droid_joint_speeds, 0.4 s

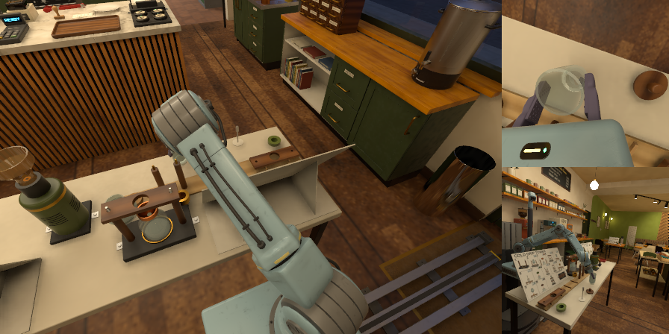R joints -24 57 -28 81 61 38 96, 747 133 66, 44 26 -86, 49 -87 -1, 55. Torso joints 457. Base. Camera 13 154 696, 62 -26 -74, -38 -92 0

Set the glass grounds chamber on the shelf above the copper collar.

[-0.02, -0.05, -0.04, 0.00, -0.07, 0.05, 0.05, 0.36, 0.000, 0.000, 0.000, 0.000]
